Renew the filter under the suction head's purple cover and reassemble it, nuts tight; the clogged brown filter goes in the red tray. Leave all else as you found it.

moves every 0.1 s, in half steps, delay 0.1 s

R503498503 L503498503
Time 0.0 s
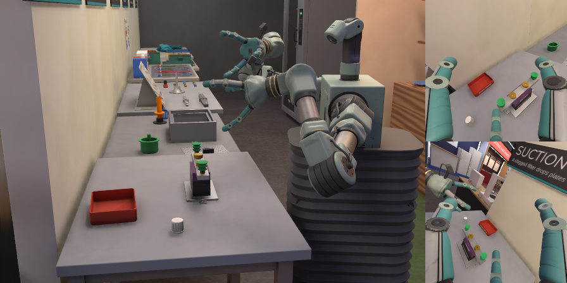C515 R518537655438507422422504563142t500418647i571541647m429541647e541566761 L505564592412529538531474591142t500582647i571459647m429459647e571597524

R503492503 L503494503
R503482503e500488500 L503482503e499486501
R504464501e500470500 L503464500e499468501
R504448501e499456499 L503446500e497450500
R504442501e499450499 L504440501e497444500
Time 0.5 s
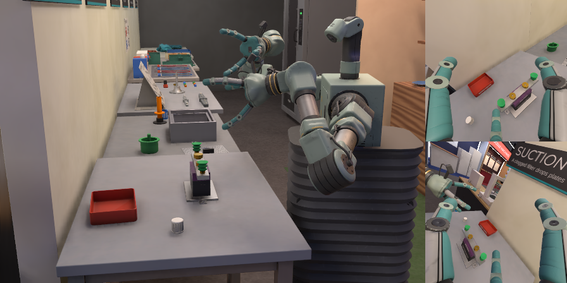C515 R518534655438507422422504563142t500418647i571541647m429541647e541561761 L505561592412529538531474591142t500582647i571459647m429459647e570592523

R503442503e500450500 L503440503e497444500
R503442503e500450500 L503442503e497448500
R503448503e500456500 L503448503e499452501
R503452503e500458500 L503452503e499456501
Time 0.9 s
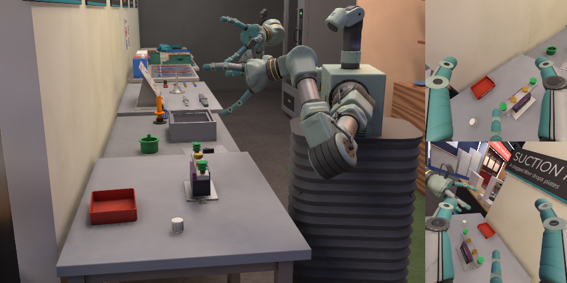C515 R518523655438507422422504563142t500418647i571541647m429541647e541551761 L505550592412529538531474591142t500582647i571459647m429459647e570582523

R503454503e499460501 L503454503e499458501
R503450503e499458501 L503450503e499456501
R503454503e499458501 L503452503e500458503
R503464503e499468501 L501464501e500470503
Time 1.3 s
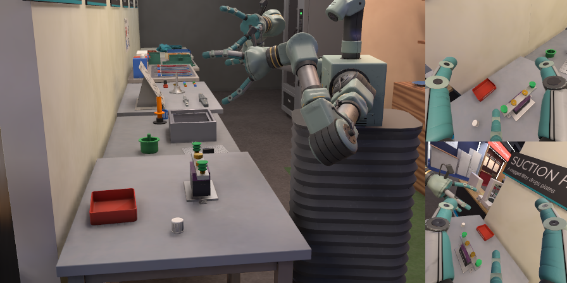C515 R518515655438507422422504562142t500418647i571541647m429541647e541543761 L505542592412529538531474591142t500582647i571459647m429459647e570574523

Re499484501
hold
hold
L504496501
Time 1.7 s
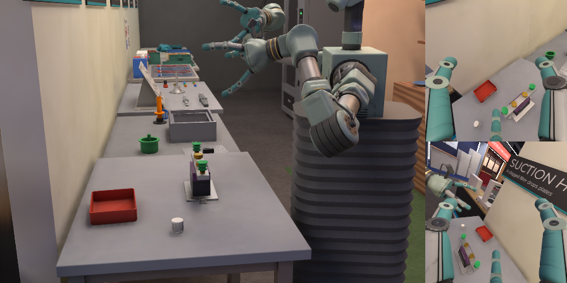C515 R518512655438507422422504563142t500418647i571541647m429541647e541541761 L505539592412529538531474591142t500582647i571459647m429459647e571572524

hold
hold
B501502500
B503511501
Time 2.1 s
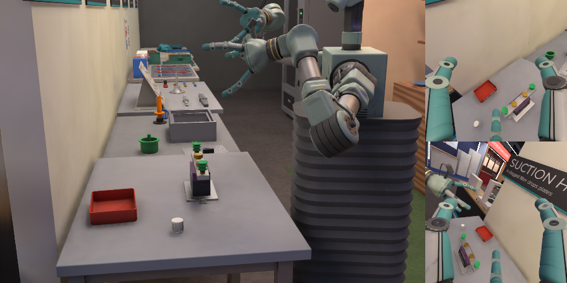C515 R518512655438507422422504563142t500418647i571541647m429541647e541541761 L505539592412529538531474591142t500582647i571459647m429459647e571572523

B508524503
B512537505
B514545506
B514546507
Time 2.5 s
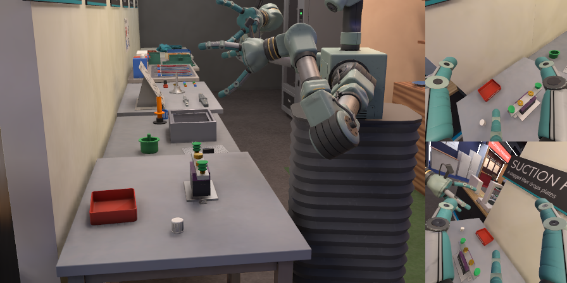C515 R512512641439507421421504561142t500418647i571541647m429541647e533541746 L499539578412529537530474592142t500582647i571459647m429459647e567572509

L504498496 B513541506
B509529504
B504514502
hold
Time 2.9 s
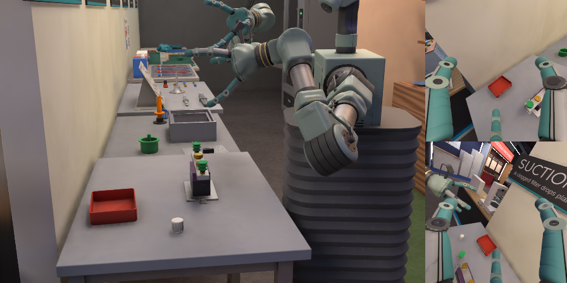C515 R506512624440508421421504561142t500418647i571541647m429541647e527541734 L494540561412529536529473592142t500582647i571459647m429459647e562571496

hold
hold
hold
hold
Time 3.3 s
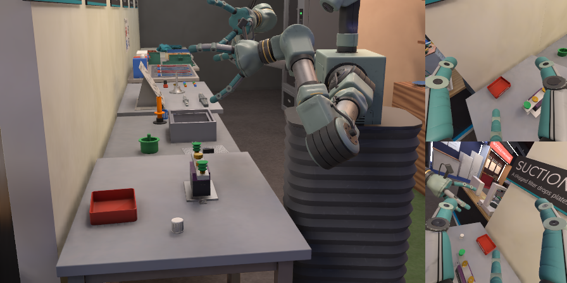C515 R507512629440507420421504561142t500418647i571541647m429541647e528541734 L496538565411529536529475592142t500582647i571459647m429459647e563571496

hold
hold
hold
hold
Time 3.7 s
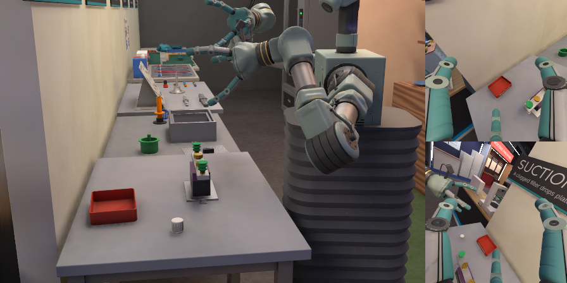C515 R506512626440507420420504560142t500418647i571541647m429541647e527541733 L495539563411529536529474592142t500582647i571459647m429459647e563572496

hold
hold
R499510501501500496500t500502500i498499500m502499500 L496506504497500497500t500497500i498501500m502501500
R493524507504502490500t500511500i491495500m509495500 L491518513491502495500t500489500i490506500m510506500
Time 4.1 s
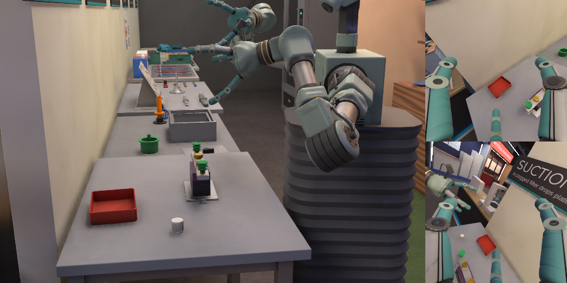C515 R507512627440508420420505560142t500419647i570541647m430541647e527541733 L495539564412530536529474592142t500581647i571459647m429459647e563572496

R484550518508506480500t500512500i490494500m510494500 L480536531481504488500t500488500i490506500m510506500
R476572527510508471500t500510500i491495500m509495500 L471554544472506483500t500490500i490505500m510505500
R470592533511512464500t500507499i491495499m509495499 L464566551466508480500t500493500i491505500m509505500
R469600537512514460500t500506500i491495500m509495500 L462572554464510478500t500495500i490506500m510506500
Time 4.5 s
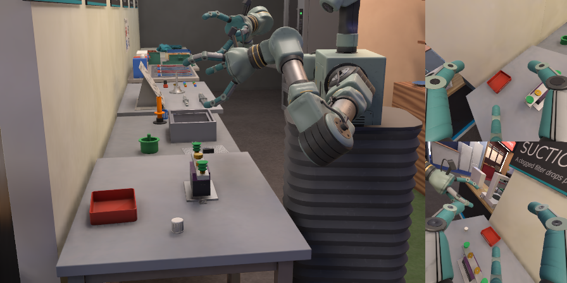C515 R503522629439519423424512563121t500431647i559534647m441534647e528543735 L491547568415540534530483594121t500568647i559466647m441466647e559568497

R471604538514516458500t500505500i491495500m509495500 L464574554463512475500t500495500i491506500m509506500
R474602541514518458500t500506500i490494500m510494500 L469574552463512475500t500494500i491506500m509506500
R478602548515520460500t500507500i490494500m510494500 L473570551465514473500t500493500i490506500m510506500
R483600552514522461500t500508500i490494500m510494500 L478568551466514475500t500492500i490505500m510505500
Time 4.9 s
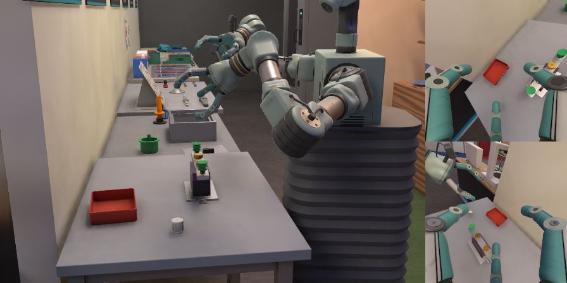C515 R497542636439540432435524572098t500439647i548528647m452528647e530548739 L484561577425559528535499594098t500561647i548473647m452473647e546565504

R486596554515524462500t500508500i490494500m510494500 L483564549466516475500t500492500i490506500m510506500
R489594557515524462500t500508500i490494500m510494500 L485562549468516473500t500491500i490506500m510506500
R493590558515526465500t500508500i490494500m510494500 L490558547468518473500t500492500i490506500m510506500
R497590562517528467500t500509500i489494500m511494500 L494556546469518472500t500491500i489506500m511506500e443490554
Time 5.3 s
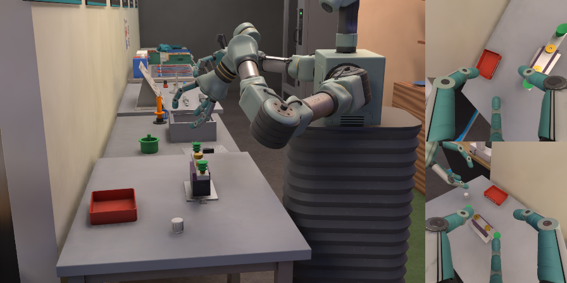C515 R494560646442560445453531583073t500449647i536521647m464521647e532551743 L481574586438576521545512589073t500551647i536480647m464480647e534563513

R502586564517530469500t500512500i494497500m506497500 L499552543470520473500t500488500i495503500m505503500e448488558
R505582566517532469500t500512500i495497500m505497500 L502550542472520472500t500488500i495503500m505503500e452490553
R509578568518532471500t500512500i497498500m503498500 L506544541473522470500t500487500i497502500m503502500e455480556
R513574572517534472500t500502499i496498499m504498499 L509544541474522469500t500498499i495503499m505503499
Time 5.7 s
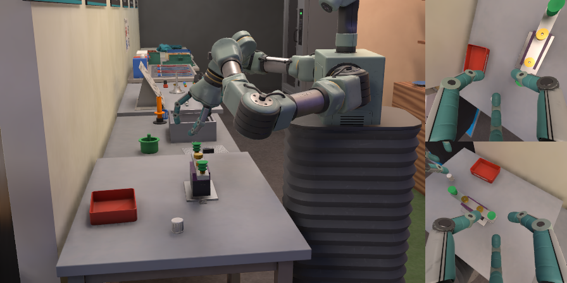C515 R494578660447577464478528593049t500465647i527516647m473516647e535553747 L481585594457590512560519578049t500535647i527485647m473485647e523559525

R516568571519534474500t500505498i490494497m510494497 L510538539476522470500t500494498i490506497m510506497e461466551
R521566573519536476500t500501500i499499500m501499500 L515536538476522470500t500497499i497501499m503501499e464470554
R521560573520536478500t500507499i495497498m505497498 L517530537477524469500t500491499i494503498m506503498
R520554570519534482500t500501501i504502501m496502501 L520526537479524467500t500499501i505497501m495497501
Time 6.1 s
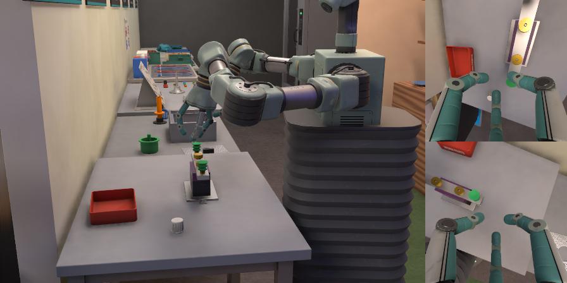C515 R497591673454588484502519598039t500469646i522513646m478513646e538553750 L483592600476597502573517566036t500529646i521488645m479488645e516554534

R517542556515528487500t500501500i499500500m501500500 L520524537480524468500
R513528539508526491500t500500501i504503502m496503502 L522520536483524468500t500502501
R508512521488552492500i503502501m497502501 L520516532486520471500
R505504507467586495500 L517510523487524475500
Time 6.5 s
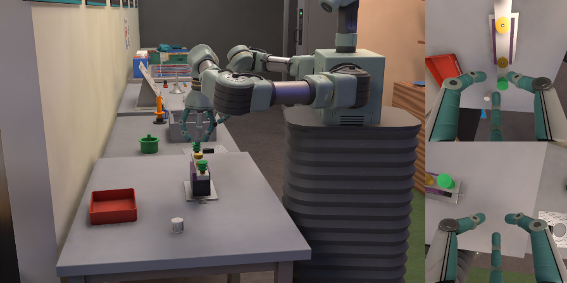C515 R500597682459591497524514596041t500470647i524514647m476514647e539553751 L487597607495600493584508553043t500529647i525485646m475485646e511550545

R503500500452612497500 L512504514492556482500
R503498497446622497500 L506500505496590486500e496482513
R503496497446624497500e494538495 L503498500501598490500
R503496497446624497500e494522492 L503498500501584490500
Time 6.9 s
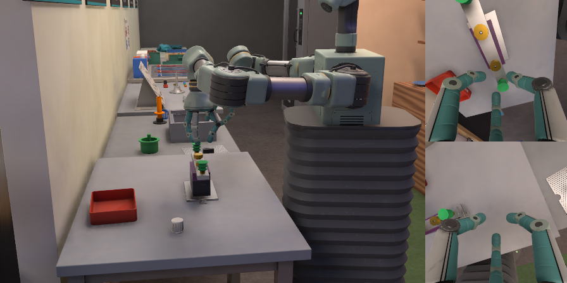C515 R500598682460591497579536549043t500470647i526515647m474515647e538560750 L488598609501599490599500512043t500529647i526485646m475485646e510547548

R501496499446624497500e497508494 L501498499500552494500
R501496499445624498500e500500500 L501496499500524497500
R503498500445624498500e500504500
R503500500446624497500e499502499
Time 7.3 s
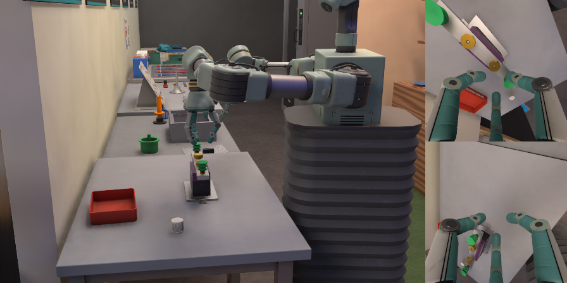C515 R500597682459591498589539479043t500470647i526515647m474515647e538561750 L488597608501599489599497489043t500529647i526485646m474485646e510545548

R503498500445624496500e498506496 L503498500
R501496499446620497500e498504496
R503498500453602498500e501500499
R503498500464580497500
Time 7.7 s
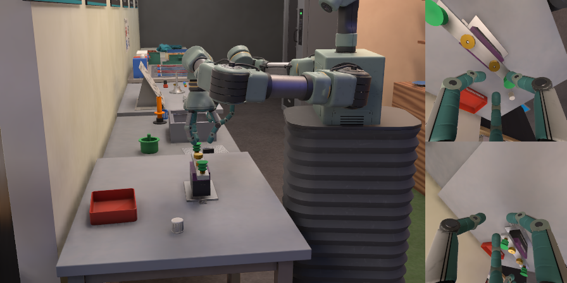C515 R500598682459591498542516411043t500470647i526515647m474515647e538561750 L488597608501599489599497489043t500529647i526485646m474485646e510545548

R503498500479548500500
hold
hold
hold
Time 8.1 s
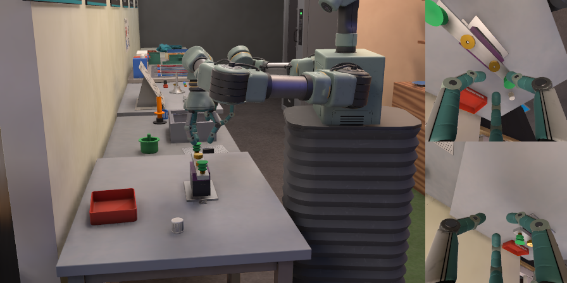C515 R500598682459591498522507403043t500470647i526515647m474515647e538562750 L488598608501599489599497489043t500529647i526485646m474485646e510545548

R501496499500500500500
hold
hold
L504496498
hold
hold
L504496498
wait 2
L503508500500506500500
L501522499500510500500
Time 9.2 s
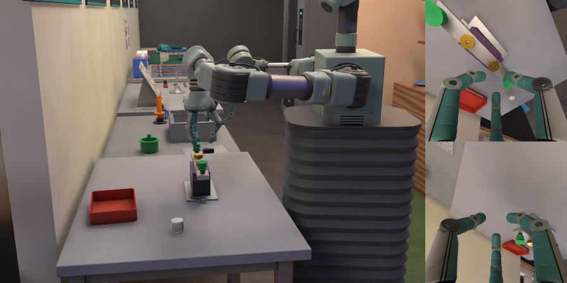C515 R500597682459591498522507403043t500470647i526515647m474515647e538562749 L489597608501599489599497489043t500529647i526485646m474485646e510545548

L501548499501520499500
L503568497501524499500
L503576497501520499500
L504570498t500496500i497502501m503502501
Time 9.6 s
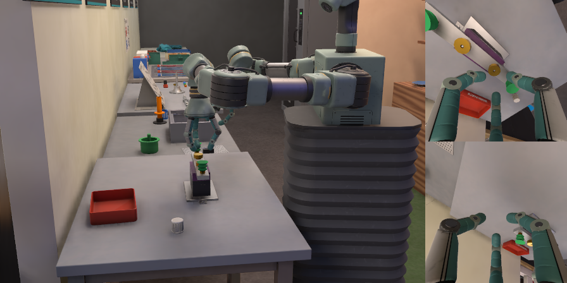C515 R500597682459591498522507403043t500470647i526515647m474515647e538562749 L489605608501599490598497479043t500529647i526485646m474485646e510549547

L503550500t500495500
L503532500t500495500i496502500m504502500
Lt500495500i495503500m505503500
Lt500495500i495503500m505503500
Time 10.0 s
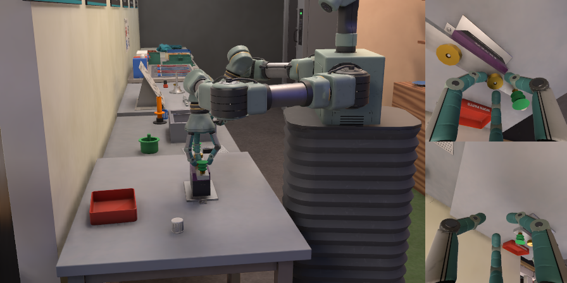C515 R499598682459591498522507403043t500470647i526515647m474515647e538562749 L489615608501599490597496475035t500524647i522487647m478487647e510556547

Lt500495500i495503500m505503500
Lt500495500i499500500m503501500
Lt500499500i498501499m502501499
L501500499500492500500t500495497i491505496m509505496
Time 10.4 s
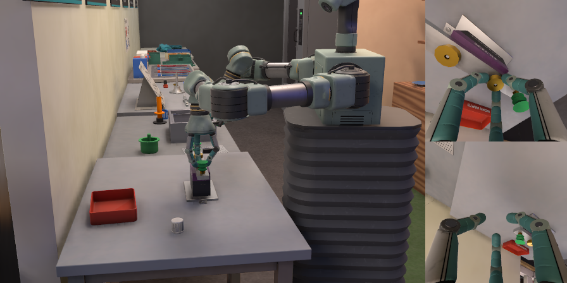C515 R500597682459591498522507403043t500470647i526515647m474515647e538562749 L489616608501599490597497475028t500519647i520488647m481489648e510556547

L500500500500454506500t500489494i483510491m516510491
L500498500499412510500t500483491i476514486m523513486e500532503
L503496500499380513500i477512487m522513487
L501496501498368514500m521513488
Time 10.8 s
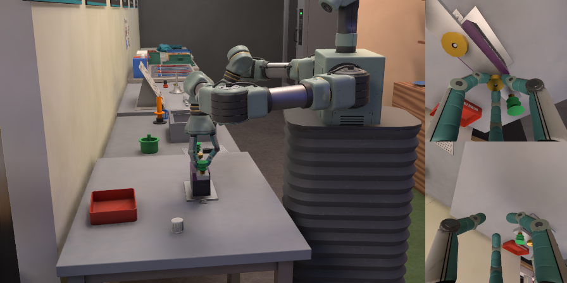C515 R500598682459591498522507403043t500470647i526515647m474515647e538562749 L489616608501600490598501518024t500518646i519491646m483489646e510560547

R503498500 L501496501498366514500i477511487
L500496500498364514500m520513488e499520507
L501498499499364516500e500512503
L501496499498364517500m520515487e500502500
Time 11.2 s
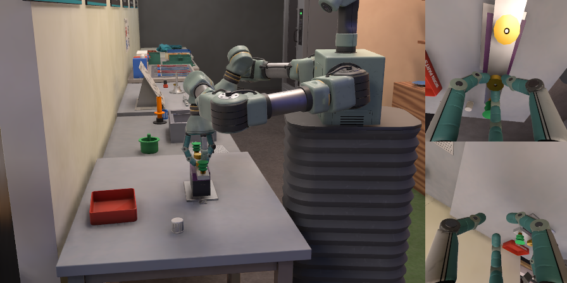C515 R500598682459591498522507403043t500470647i526515647m474515647e538562749 L489616608502599489562507578024t500518646i519490646m483489647e510564548

L501496499498364517500e500500500
L500496497498364514500i476510487e499502504
L500496497498364514500e500502500
L501496496498366514500e499496501
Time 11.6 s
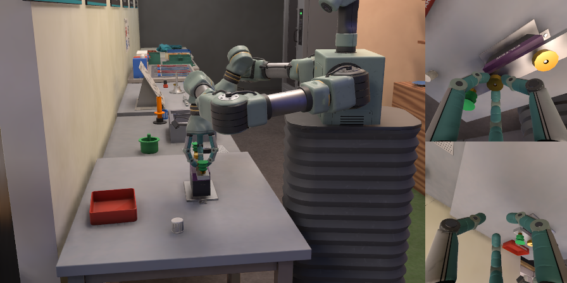C515 R500598682459591498522507403043t500470647i526515647m474515647e538562749 L489616609501599490484510598024t500518645i519490647m483489646e510564548

L501496496497366516500e499496501
L501496496497364516500e499494501
R503496497 L503498494497364516500e500498500
L504498496498364514500e499500504
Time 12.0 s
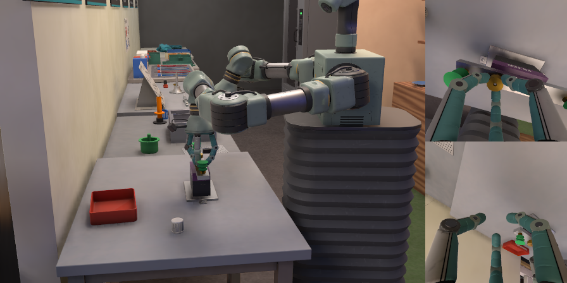C515 R500598682459591498522507403043t500470647i526515647m474515647e538562750 L488616609501599490411506545024t500518646i519490647m483490646e510564548

L504498496498364514500e500500500
L504498496498364514500i476511486m519514489e499496501
L504496496496364513500
L504498496496366513500e499502504
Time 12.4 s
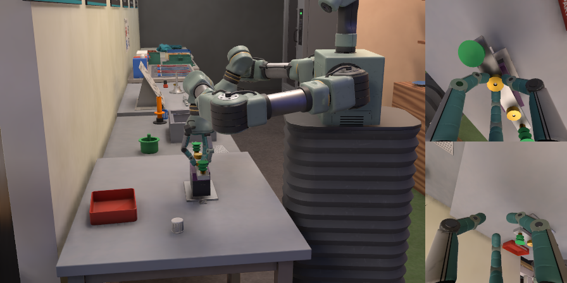C515 R500598682459591498522507403043t500470647i526515647m474515647e538562749 L488616609501599490406497465024t500519646i519490647m483491646e510564548

L504498496496366513500e499502504
L506498497496366513500e500500500
L506498497498364514500e500502500
L506498497498364514500e500502500
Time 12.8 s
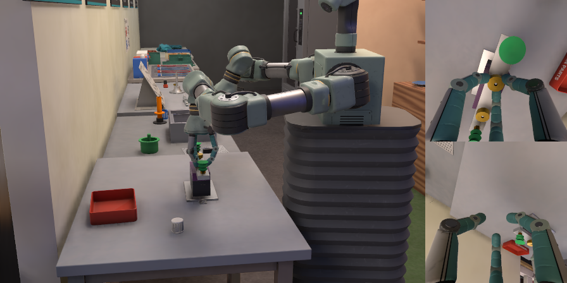C515 R500598682459591498522507403043t500470647i526515647m474515647e538562749 L488616608501599490453492412024t500519646i518490647m483491646e510565548

L506498497496364513500e500502500
L504498498498368511500t500486494i483508491m515509492
L504498498499388510500t500495498i494503498m506503498
L504498498499418507500t500501500i501500500m501500500
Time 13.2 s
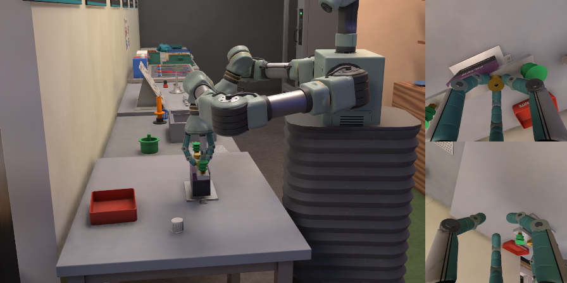C515 R500598682459591498522507403043t500470647i526515647m474515647e538562749 L488616608501600490533490406024t500520647i517490646m482491646e511565548

L504496498499472501500t500502500i503499501m499499500
L503496500500524497500t500503499i503499500m498499499
L503496500500576492500t500504500i504498500m497499499
L501494501501610490500t500506500i504498500m496497500
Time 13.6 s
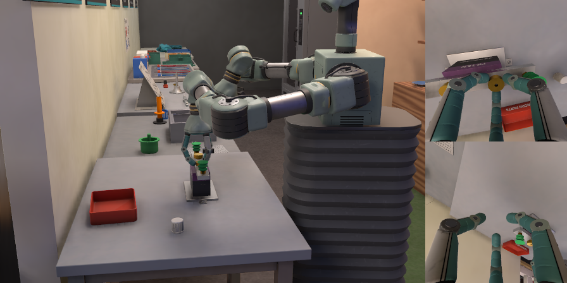C515 R500598682459591498522507403043t500470647i526515647m474515647e538562749 L489615608502599490538490408031t500523646i521488647m479489646e511566548

L501492501501628487500
L501492501502634486500i502499500
L503494500502634486500i501499500
L501496499502634486500
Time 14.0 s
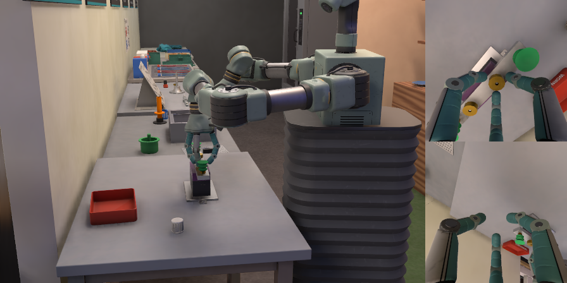C515 R500598682459591498522507403043t500470647i526515647m474515647e538562749 L489615609502599489460491409040t500528647i524487647m476486647e510558548

L501498499502634486500
L503498500502634486500
L503498500502636486500
L503496500502636486500
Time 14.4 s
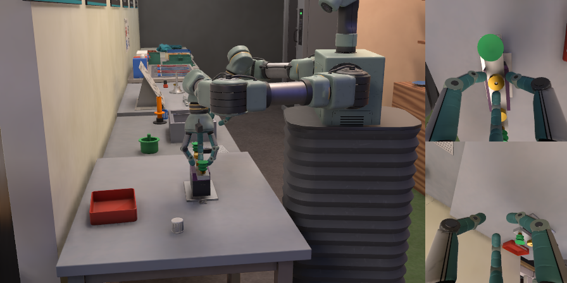C515 R500598682459591498522507403043t500470647i526515647m474515647e538562749 L489615609502599489409497458040t500528647i524486647m476486647e510553548

L503496500502634486500
L503496500502634486500
L503498500502634486500
L501498499504636487500
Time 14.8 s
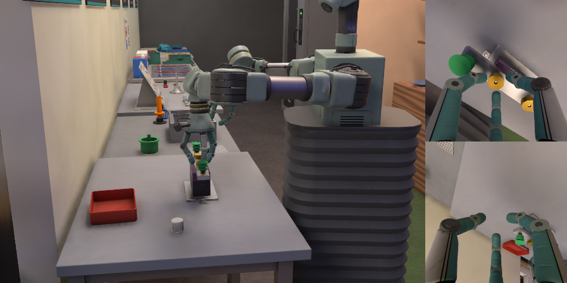C515 R500598682459591498522507403043t500470647i526515647m474515647e538562749 L489615609502599489413507548038t500528647i521486646m476486647e510546549

L501498496504636487500i504500501
L503498497502636486500
L501498499501634487500i501500500
L503498500502634486500
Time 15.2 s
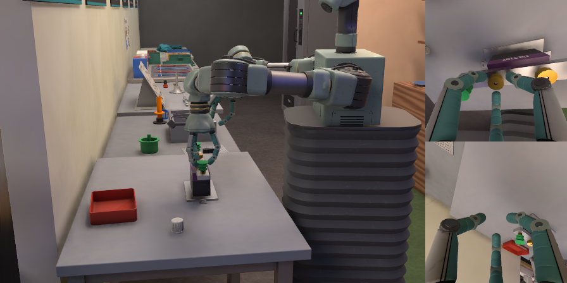C515 R500598682459591498522507403043t500470647i526515647m474515647e538562749 L489615608501599489467511594040t500528647i524486647m476486647e510542549

L503496500502634486500
L503496500502634486500
L501498499502636486500
L503500497502636486500
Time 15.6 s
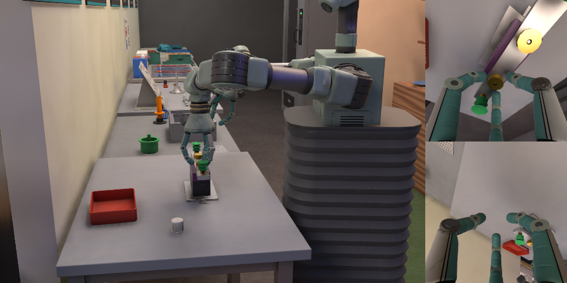C515 R500598682459591498522507403043t500470647i526515647m474515647e538562749 L489615609501599489556508582040t500528647i524486647m476486647e511536551

L503500497502634486500
L501502496501634487500t500496500i496502500m503500500
L500504494502636486500t500495500i495502500m501497501
L501504496502628486500t500495500i495503500m500499500
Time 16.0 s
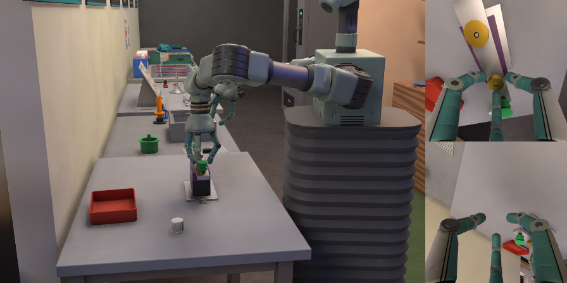C515 R500598682459591498522507403043t500470647i526515647m474515647e538562749 L489615608501599490599501514034t500525647i522487647m478488646e511533552

L503500497501590490500t500495500i495503500m499499500
Lt500495500i495503500
Lt500495500i499500500
L503498500500502500500t500497499i496503498m504502499
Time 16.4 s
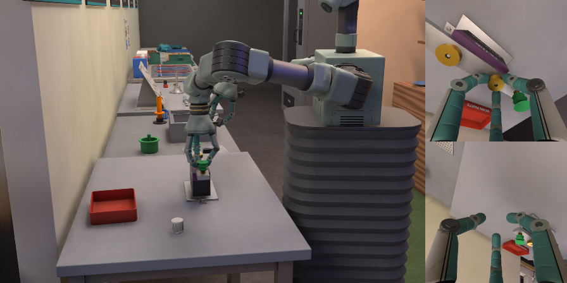C515 R500598682459591498522507403043t500470647i526515647m474515647e538562749 L489616608501599490597496475030t500520647i518488648m477487646e511532552

Lt500493496i490508494m510505496
L501498499501492501500i489509494m510506496
L501498499500456506500t500492496i489509494m508505496
L503496497499412510500t500490496i487509493m510505496
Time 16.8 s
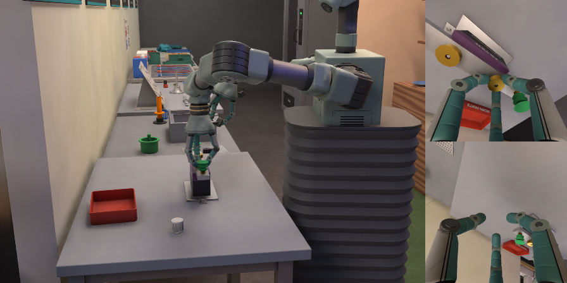C515 R500598682459591498522507403043t500470647i526515647m474515647e538562749 L489616608501600490597497478026t500520646i517489646m481489645e511532552

L504496498498382511500t500488495i485509492m511507495
L503496500499372513500e496526496
L503496500498370514500t500489495
L501496499498370514500i485510492
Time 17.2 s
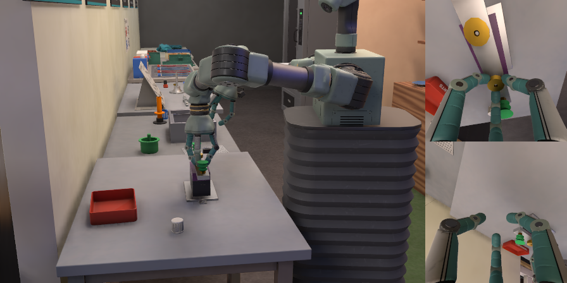C515 R500598682459591498522507403043t500470647i526515647m474515647e538562749 L489616608501599490584505553025t500519646i517489646m483488645e511536551

L503496497498368514500t500489495i484511491m510509494
L503498497499368516500t500487494i481512489m511512492
L503496497499368516500t500489495i484510491m509510494
L503496500499368516500m508509495
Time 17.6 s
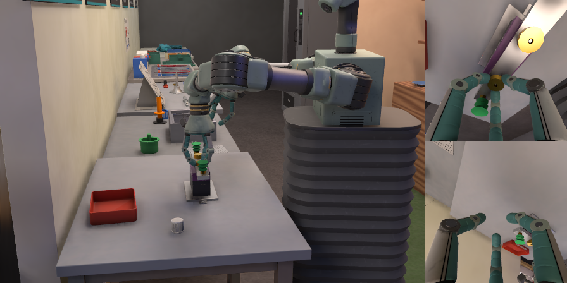C515 R500598682459591498522507403043t500470647i526515647m474515647e538562749 L489616608501599489530510595024t500519646i518490647m483489645e511538550

L503496500498368514500t500488495i483510491m509509495
L503498500498368514500t500489495i484509491m508509495
L504498498498368514500i485510491
L504496498498368514500
